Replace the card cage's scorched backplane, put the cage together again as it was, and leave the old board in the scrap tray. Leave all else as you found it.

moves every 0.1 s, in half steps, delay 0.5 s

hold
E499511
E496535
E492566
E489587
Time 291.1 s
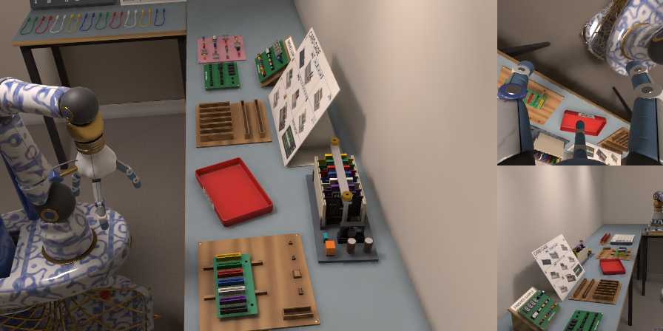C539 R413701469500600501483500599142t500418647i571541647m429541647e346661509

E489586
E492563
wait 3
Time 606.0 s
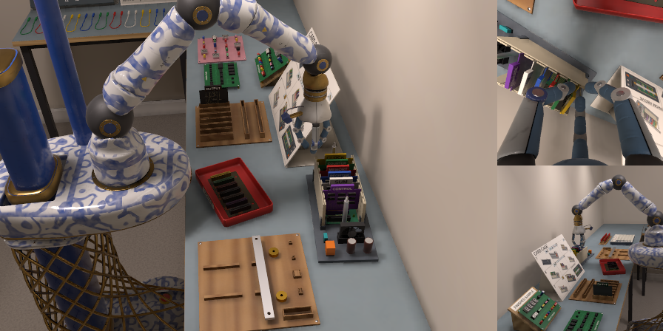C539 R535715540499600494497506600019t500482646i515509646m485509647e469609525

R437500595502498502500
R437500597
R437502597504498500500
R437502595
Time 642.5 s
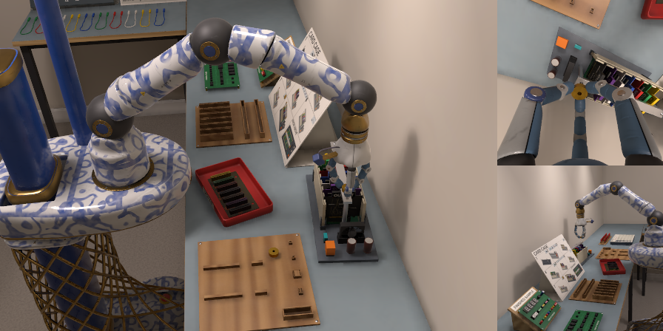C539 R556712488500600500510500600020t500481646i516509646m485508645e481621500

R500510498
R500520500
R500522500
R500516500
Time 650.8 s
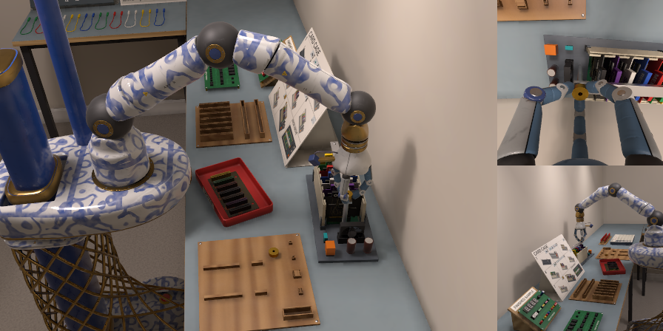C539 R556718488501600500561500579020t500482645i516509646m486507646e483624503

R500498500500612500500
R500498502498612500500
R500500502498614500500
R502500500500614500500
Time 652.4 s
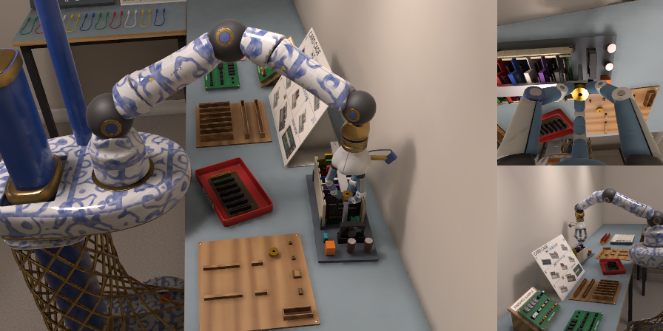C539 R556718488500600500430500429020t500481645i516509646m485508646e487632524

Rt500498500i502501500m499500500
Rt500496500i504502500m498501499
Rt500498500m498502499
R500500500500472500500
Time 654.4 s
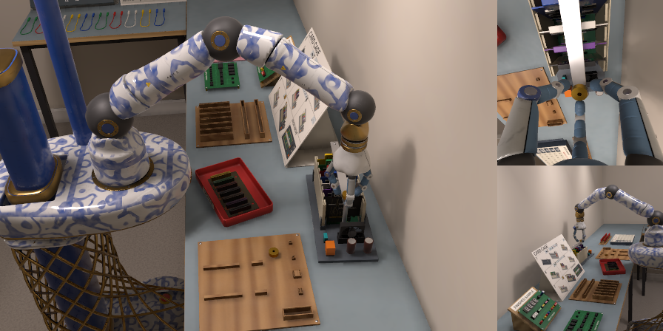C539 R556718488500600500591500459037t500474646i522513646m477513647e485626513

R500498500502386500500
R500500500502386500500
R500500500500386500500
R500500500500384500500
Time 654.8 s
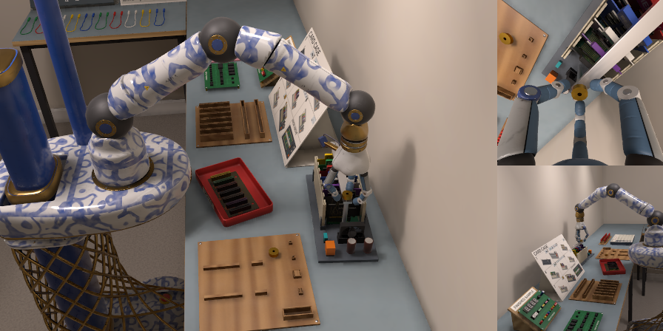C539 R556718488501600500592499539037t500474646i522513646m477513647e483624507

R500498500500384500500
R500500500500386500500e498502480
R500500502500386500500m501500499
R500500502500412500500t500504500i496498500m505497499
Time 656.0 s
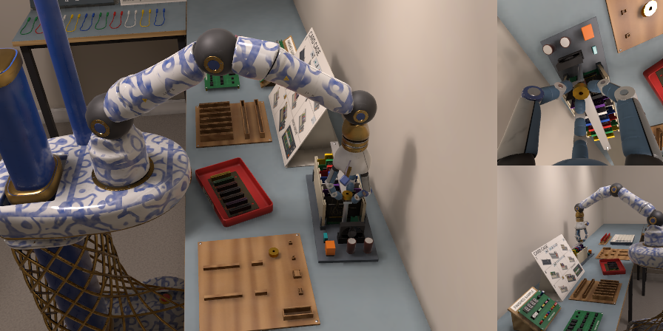C539 R556718488500600501436499577026t500479646i519511646m482510647e482624494

R500500500500540500500t500504498i493496497m507497497
R498498500498580500500t500505498i491496496m508496496
R498498500498606500500t500506498i490495496m508495496
R498500500500612500500t500507497i488495495m510494495
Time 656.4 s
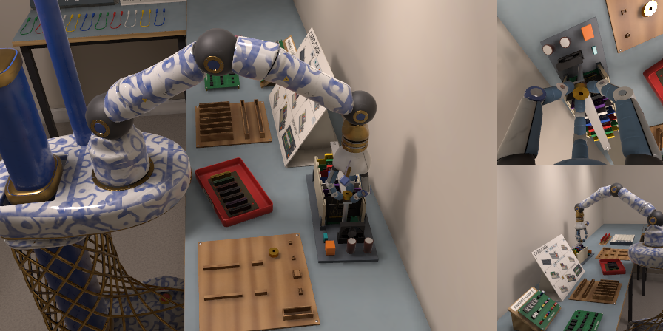C539 R556718488500600501437499578021t500482646i517510646m485508646e482624495

R500500500500612500500t500509496i487494494m511494494
R500498500500614500500t500510495i486494493m513493493
R500498500500612500500i486493493
R498500500500612500500
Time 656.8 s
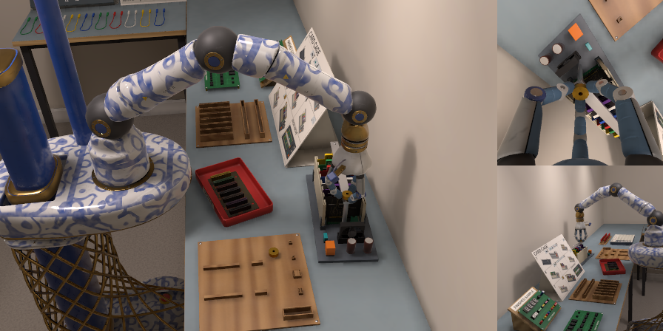C539 R556718488500600500481500598020t500482646i517509646m485508645e482623498

R498498502500614502500e505506535
R500498502500614502500
R500500502498614500500
R500498502498612500500
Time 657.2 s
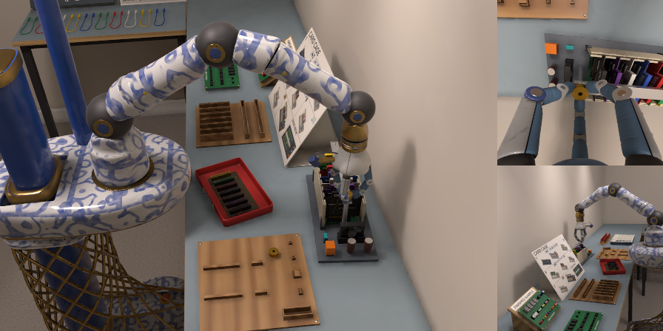C539 R556718488501600500558499581019t500482645i516509646m485507645e483623503

R500498502500612500500
R500498502500614500500
R500498502498614500500
R502500502498614500500
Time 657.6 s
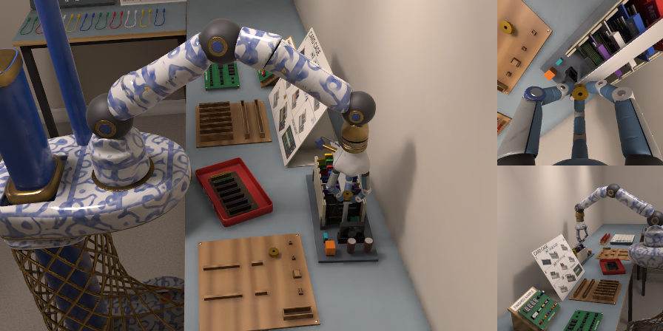C539 R556718488500600500599500513019t500482645i516509645m485507645e484625509

R502498500500612500500
R502498500500612500500
R502500500498614500500i487493493m514495493
R502498500498614500500e505516529
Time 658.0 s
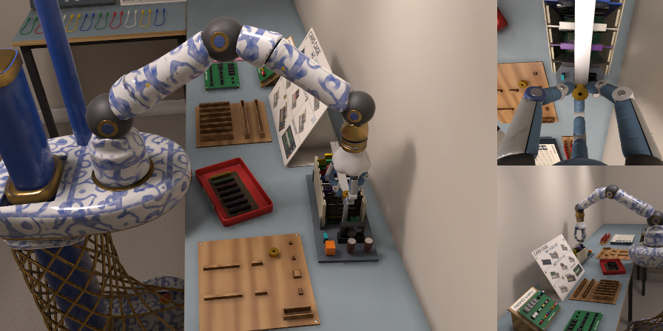C539 R556718488500600499577500437019t500482645i516509645m485507645e485626514

R502498498498612498500
R502498498498612498500
R502498498500614500500
R502498496500614500500t500509496i488493493
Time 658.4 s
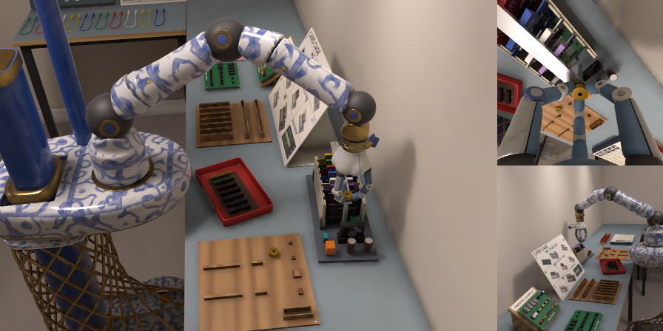C539 R556718488499600500507500400019t500482645i515509645m485507645e486629519

R500498496498588500500t500504498i494496497m507497497
R500498496498546500500t500499500i500499500m500499500
R500498496500516500500t500499500i501500500m499500500
Rt500498500i501501500m499501500
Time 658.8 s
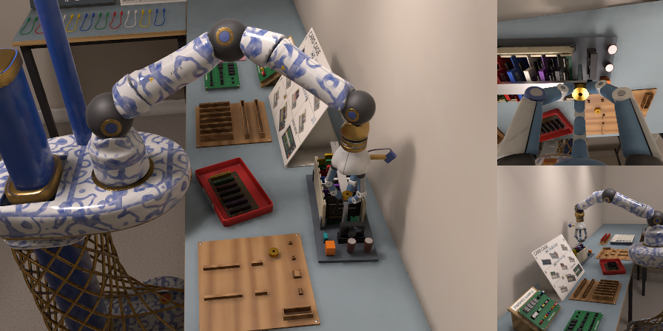C539 R556718488499600500433500426019t500482645i515509645m485508645e487632524

Rt500498500i502501500m499501500
Rt500497500i503502500m498501499
Rt500497500i503502500m497502499
hold
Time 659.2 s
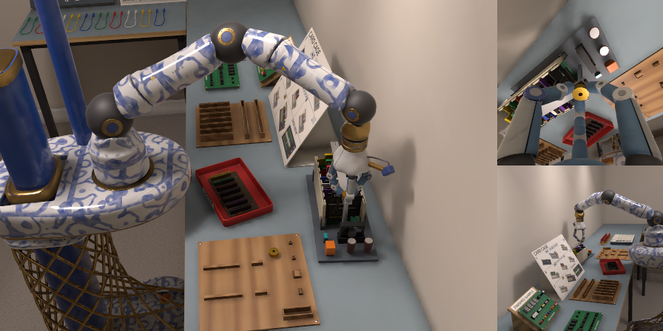C539 R556718488499600500408500460023t500481645i517510646m483509646e488634525

R500500500500490500500i502501500m498502500
R500500500500450500500t500498501m498502501
R500500500500408500500t500498501i502501501
R500500500500388500500t500498501e495488488
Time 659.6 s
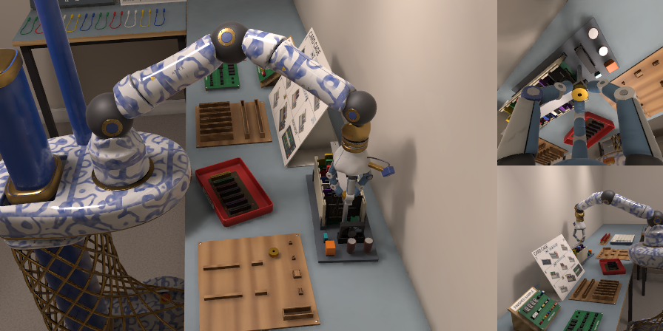C539 R556718488499600500408500460029t500477645i519511646m480510646e488634525

R500500502500384500500
R500500502502386500500t500499500m499501500
R500498500502386500500i501500500
R500498500502384500500t500499500
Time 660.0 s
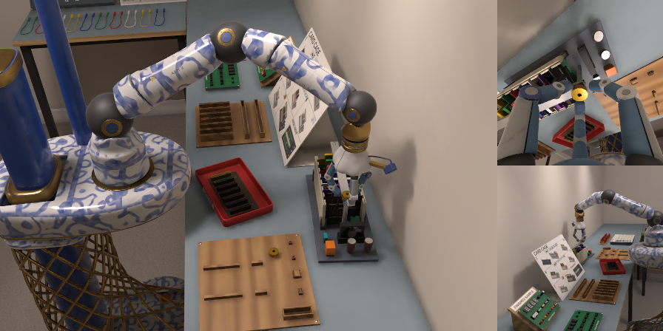C539 R556718488499600500427500432034t500475646i521512646m478512646e487632523

R500500500500384500500
R500500500500386500500
R500498500500386500500
R500498500502384500500e496492480
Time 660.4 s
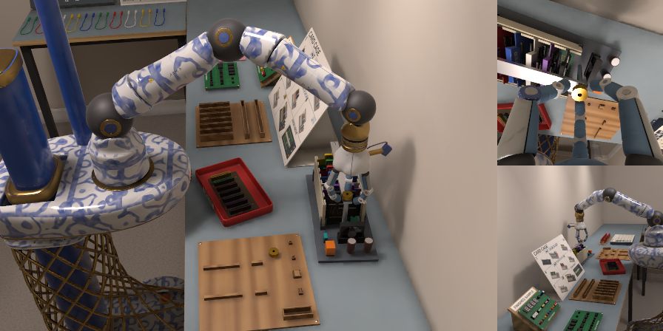C539 R556718488500600500501500400036t500474646i522513647m477513646e486629520

R500498500502384500500
R500500500500384500500
R500500500500386500500
R500500500500386500500
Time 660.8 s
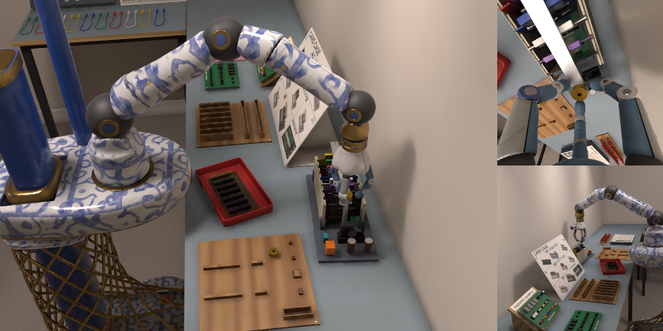C539 R556718488500600499574499433037t500474646i523513647m477513646e485626514

R500498500502386500500
R500498500500384500500
R500500500500384500500
R500500502500386500500
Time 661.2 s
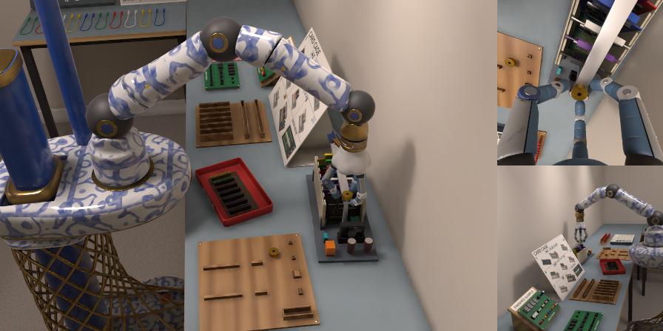C539 R556718488501600500600499509037t500474646i523513647m477513646e484625510

R500500502502386500500
R500498500500386500500
R500500500500386500500
R500500500500384500500e498502480
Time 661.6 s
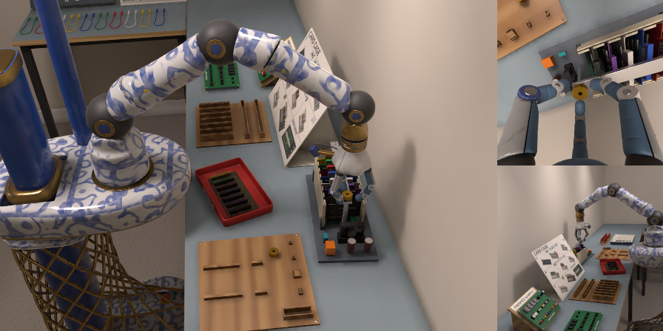C539 R556718488501600500560500580037t500474646i523513647m477513646e483624503

R500500500500394500500t500503500i497498500m502499500
R500500500500434500500t500505500i495498500m504498500
R500500500500472500500i495498500
Rt500505500i495497500m504498500
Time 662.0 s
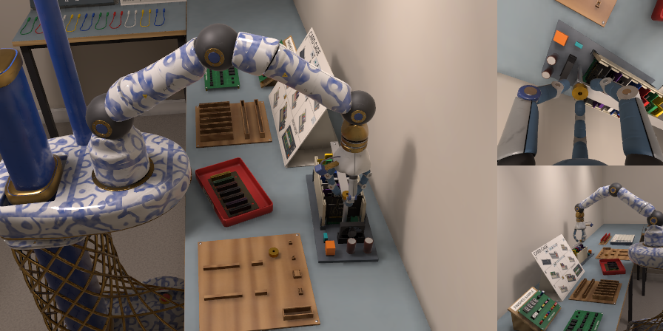C539 R556718488500600500482500598037t500474646i523513647m477513646e482624498

Rt500505500m504498500
Ri500500499m504498500
Rt500501499i495497498m502498499
R500500500500502500500t500504498i491494496m505497497
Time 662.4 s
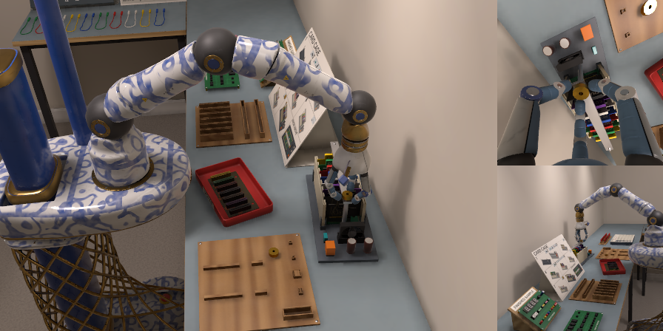C539 R556718488500600500436500577029t500478646i519511647m480512646e482624495

R498500500500508500500m505497497
R500500500500524500500t500505498i491495496m505497497
R500500500500560500500t500506497i490494495m506496497
R500500500500594500500t500507496i488494494m508495496
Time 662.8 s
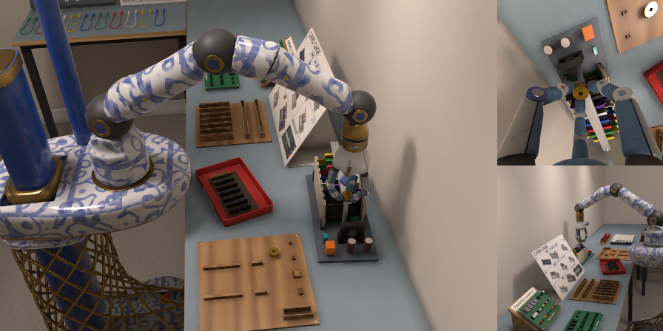C539 R556718488500600500436500577023t500481647i518511647m484510646e482624495

R500500500500610500500t500508497i488493494
R500500500500614500500t500509496i487492493m510494495
R500498500500614500500t500510495i485492492m511493494
R500498500500612500500t500511495i484492492m512493494
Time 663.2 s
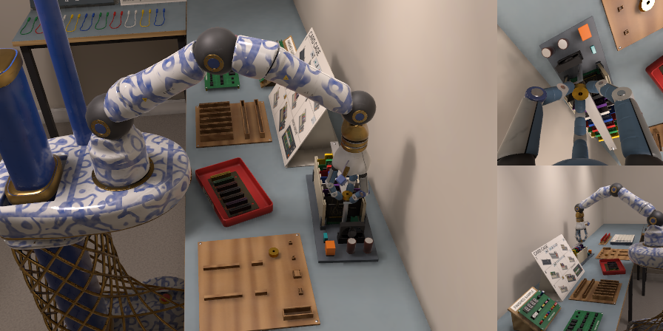C539 R556718488500600500453500588021t500482646i517509647m485509645e482624496

R500500500500612500500
R500500500498614500500i485491492
R500498500498614500500
R500498500500614500500e505506533
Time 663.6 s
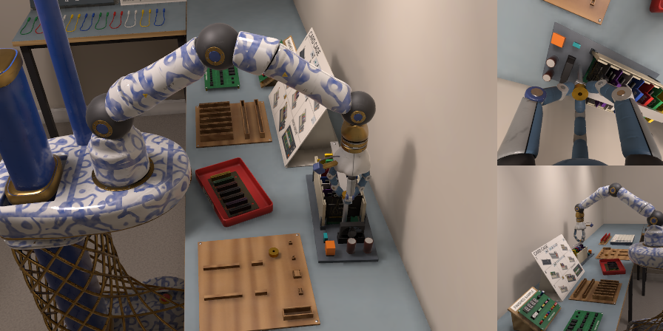C539 R556718488500600500531499595020t500482646i516509646m485509645e483624501

R500500500500614500500
R500500500500614500500
R500498500500612500500
R500500500500612500500
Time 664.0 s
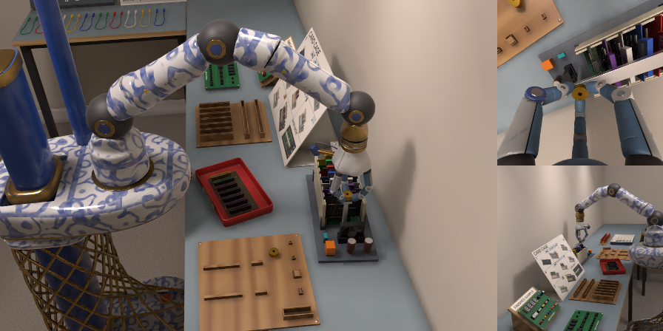C539 R556718488501600499590500543019t500482646i516509646m485508645e483624507

R500500500498614500500
R500498500498614500500
R500500500500612500500
R500500500500612500500
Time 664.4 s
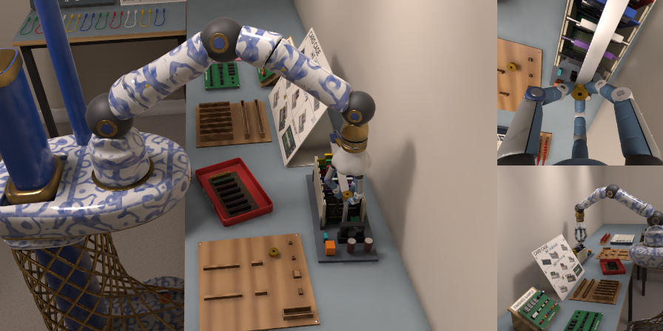C539 R556718488500600500593500464019t500482646i515509646m485508645e485626512

R500498500498612500500
R502498500498614500500i487491493m512493493e505518529
R502500500498614500500
R500500498498614500500
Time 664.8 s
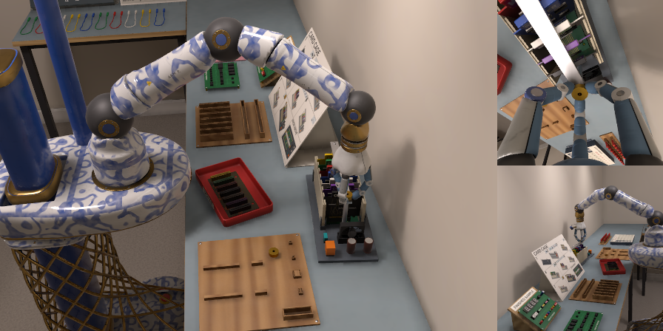C539 R556718488500600500537500407019t500482646i515509646m485508645e486628517

R500500498498614500500
R500498498500604498500t500508496i491493495m509494495
R502498498500568498500t500502499i497498499m503498499
R502500498500528500500t500499500i501500500m499500500
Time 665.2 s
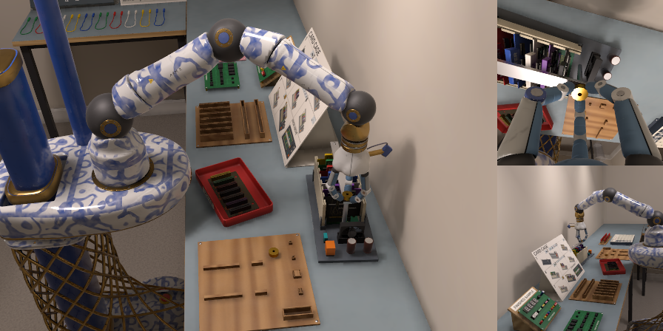C539 R556718488499600500458499409020t500482646i515509646m485508645e487632522

Rt500499500i501500500m499500500
R500500498t500498500i501501499m499500499
R498500498500500500500t500497500i502501500m499500500
Rt500495500i505503500m496502500
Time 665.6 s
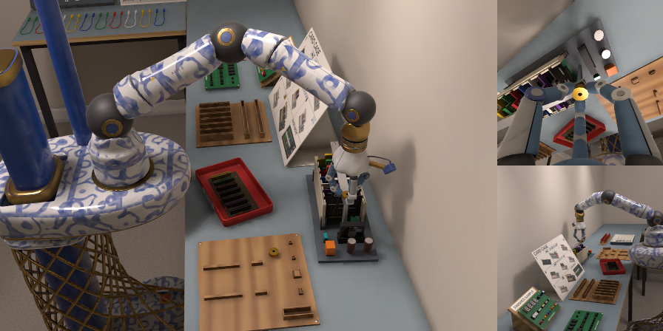C539 R556718488500600501410500457021t500482646i516510646m484509646e487634525

R500500500500496500500t500495500i505502500m495503500
R500500500500458500500
R500500500500414500500t500498501i502501500m498501501
R500498500500392500500
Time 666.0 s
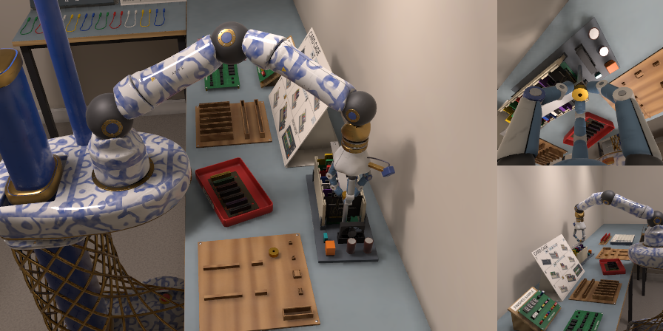C539 R556718488500600500409500459025t500479646i517511646m482510646e488634525

R500498500500386500500e497488486
R500498500500384500500i501500500
R500500500502384500500
R500500500502384500500t500499500
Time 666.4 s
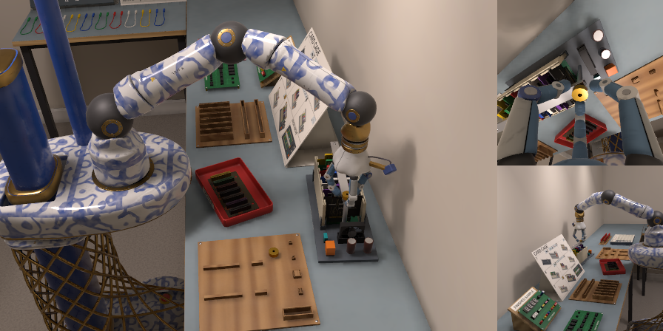C539 R556718488500600500424500435035t500474646i522513646m477513646e487633524

R500500500500386500500
R498500500500386500500
R500500500500386500500
R500500500502386500500
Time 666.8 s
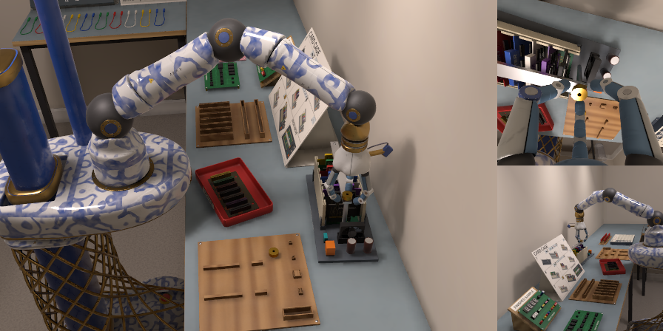C539 R556718488500600500497500400036t500474647i523513646m477513647e486630520

R500498502502384500500
R500498500500386500500e498492482
R500500500500386500500
R500500500500384500500
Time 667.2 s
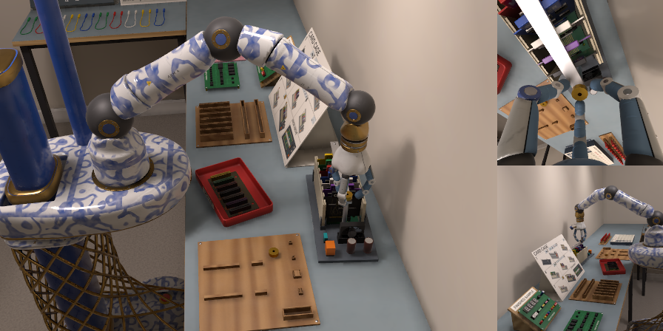C539 R556718488500600499571499430037t500473647i523513646m477513647e485627515

R500498500500384500500
R500498500500384500500
R500500502500386500500
R500500500500386500500
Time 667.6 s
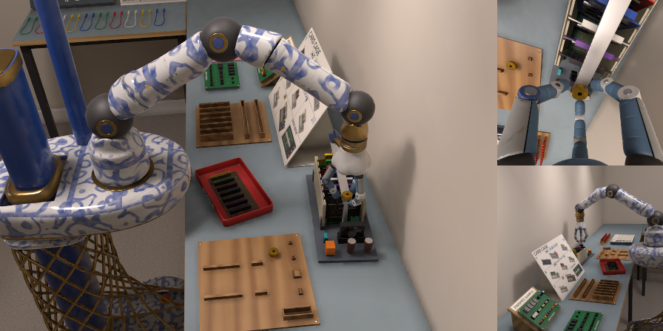C539 R556718488501600500600499505037t500473647i523513646m477513647e484625510

R500500500500386500500
R500498500502386500500
R500498500502386500500
R500500500500386500500
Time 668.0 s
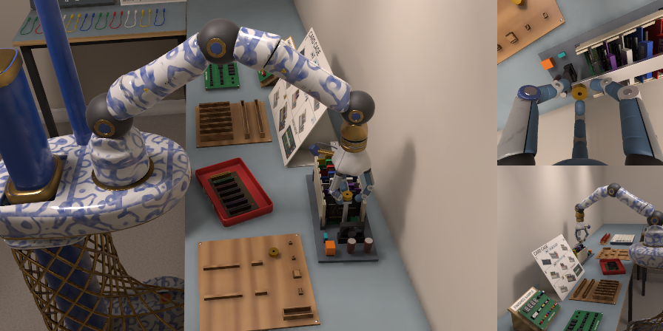C539 R556718488501600500563500577037t500473647i523513646m477513647e483623504

R500500500500390500500t500502500i499499500m502499500e498504482
R500500500500424500500t500505500i496498500m505498500
R500500500500466500500t500505500m505498500
R500500502500492500500t500505500i496498500m505497500
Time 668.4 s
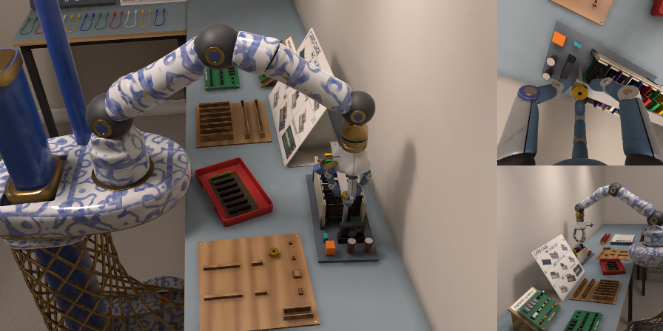C539 R556718488500600501487499599037t500473647i523513646m477513647e482624498

Rt500505500i496498500m504497500
R500500500500500500500m503498500
Rt500502499i498499499m503498498
Rt500505497i493496496m507496496
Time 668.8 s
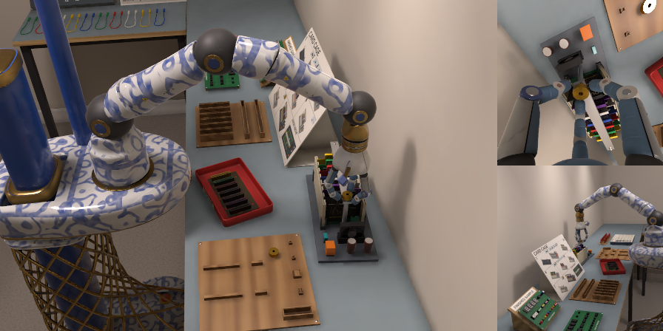C539 R556718488500600500437500577029t500477647i520512646m481511647e482624495

R500500500500508500500t500507496i490494495m510495495
R500500500500520500500t500508496i489494495m510495495
R500500500500552500500
R498500500500588500500t500507497
R498500500500608500500t500508497i488494495m509494495
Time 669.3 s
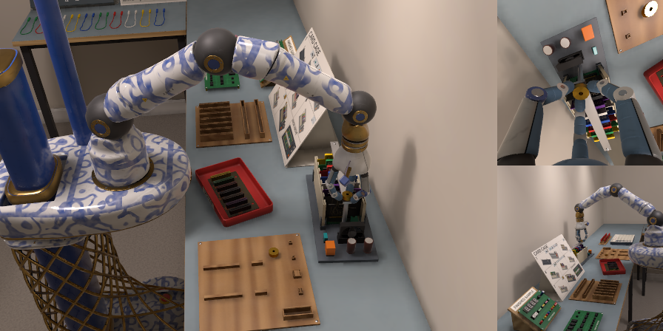C539 R556718488500600500436500577023t500481647i518511646m485509646e482624495

R500500500500612500500t500509496i487494494m511493494
R500500500500612500500t500511495i486493493m513492493
R500500500498614500500i485493493
R500500502498614502500
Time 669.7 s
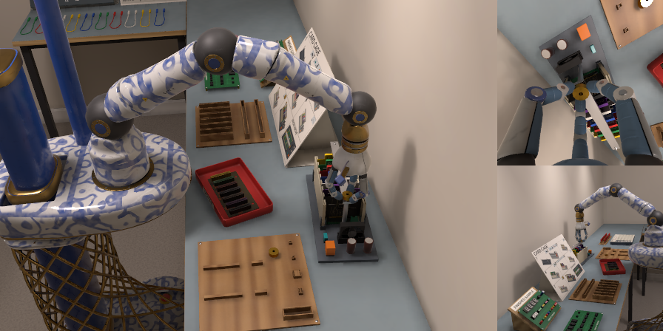C539 R556718488500600501458499591020t500482646i518510646m486509646e482624497

R500500502500614500500
R500500500500612500500
R500498500500614500500
R500500500500612500500e507508533
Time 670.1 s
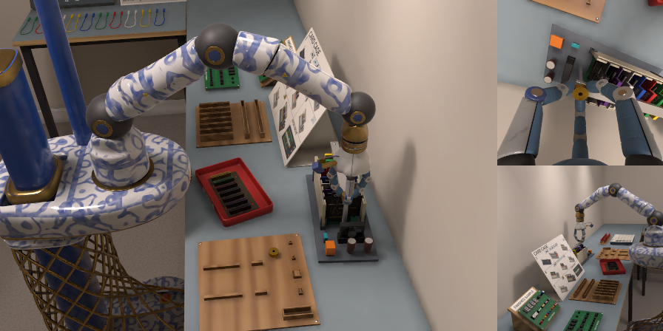C539 R556718488501600501537499593020t500482646i517509646m486508646e483624502

R500500500500614500500
R500500502498614500500
R500500500498612500500
R500500500498612500500
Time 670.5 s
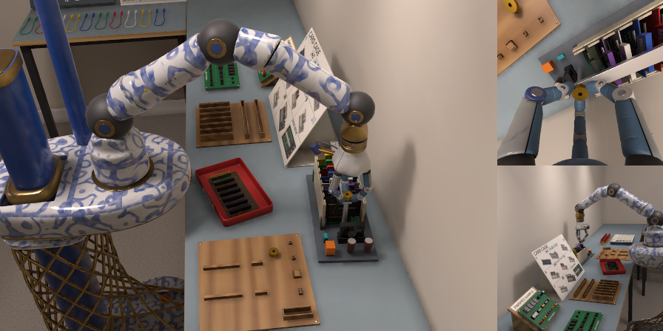C539 R556718488500600500593500537020t500482646i517509646m485508646e484625508

R502500500500614500500
R502500500500614500500
R502500500500614500500
R500500498498612500500
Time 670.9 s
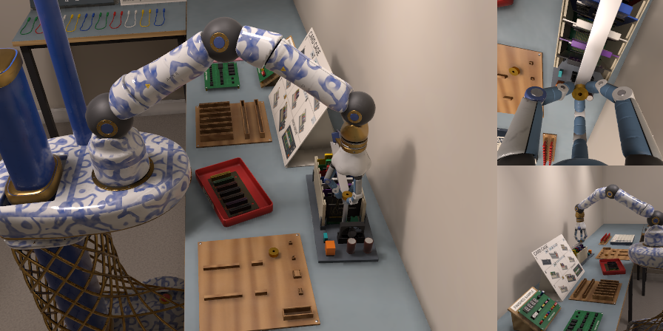C539 R556718488500600499590500457020t500482646i516509646m485508646e485626514

R500500498498612500500
R500500498498614500500
R500500498498614500500
R500500498498614500500i486494493m515492492e506520525
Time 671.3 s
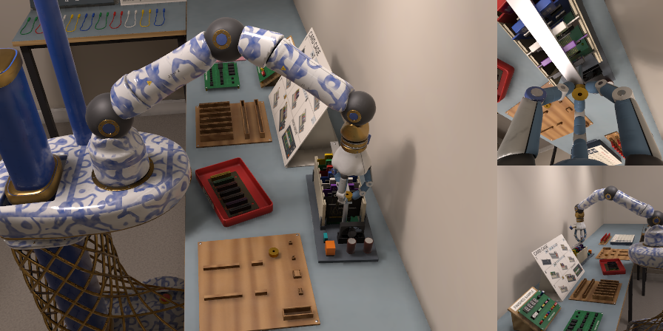C539 R556718488500600500531500405020t500482646i516509645m485508646e486629518

R500500498498608500500t500509496i489495494m512493494
R500500498498576500500t500503499i496498498m505497498
R500498496500536500500t500499500i501500500m499500500
Rt500499500i501500500m499500500
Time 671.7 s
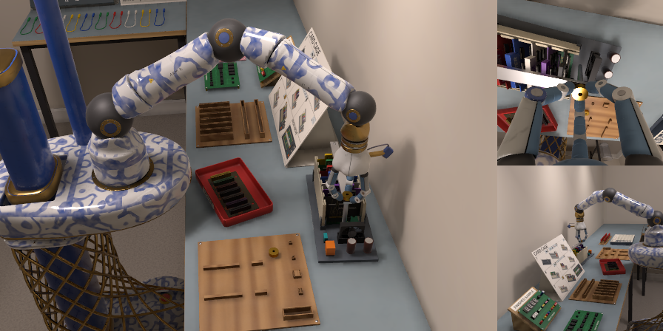C539 R556718488499600500452500412020t500482646i516509646m485508646e487632523

R500500498500502500500t500498500i501501500m499500500
Rt500498500i502501500m499501499
Rt500495500i505503500m496503499
R500500500500498500500t500495500m494504499
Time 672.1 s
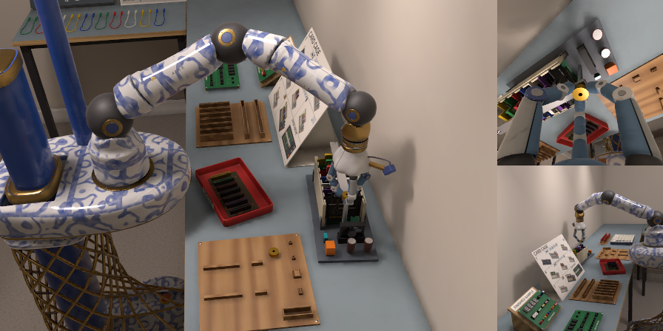C539 R556718488499600500409499458021t500482646i517509646m484509646e488634526

R500500500500466500500m496503500
R500500500500422500500i502501501
R500500500500394500500i501501501
R498500500500386500500t500499501
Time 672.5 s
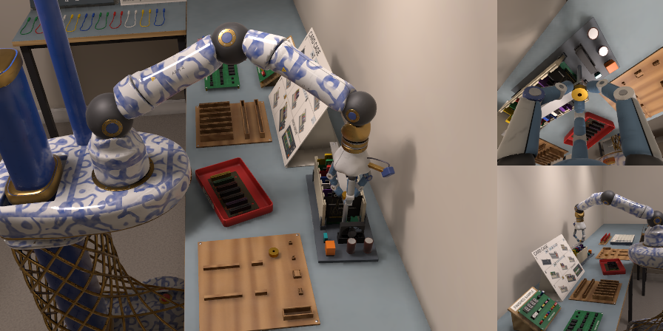C539 R556718488499600500408500460028t500478646i519511646m481510646e488634526

R498498500502384500500e495486484
R500498500502384500500
R492500503502384502500t500502499
R488500503500384502500
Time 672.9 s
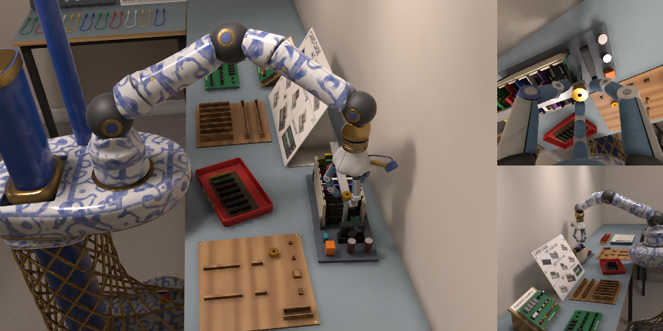C539 R556718488500600500436499424036t500474646i523513646m477513646e487632523

R486502501500382502500m505498500
R486504497500382504500m504498500
R492502495500384502500t500496501m501500500
R500500500500384500500
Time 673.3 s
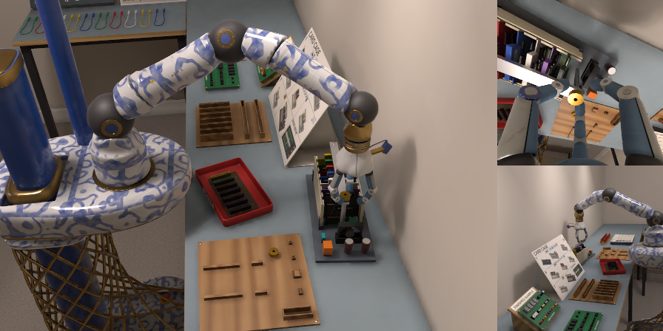C539 R558718488501600500512500401039t500474647i523513647m473515647e486630519

R500500500500384500500
R500498498502384500500t500501500
R500500498502384500500t500502500e498496478
R502500498500384500500t500503500
